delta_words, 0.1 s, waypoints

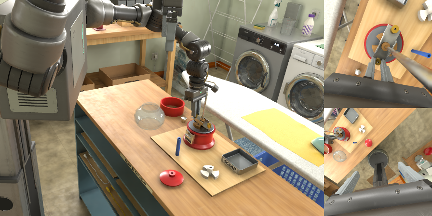R 35 248 824, 0 100 0, 7 0 -100, 110. L 210 695 1225, 9 99 -8, -68 0 -73, 16. Base. Camera 828, 4 49 87, 100 -8 0

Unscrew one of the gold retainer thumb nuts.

R right 1 near 1 L right 0 ccw 16 close 3 B501500500
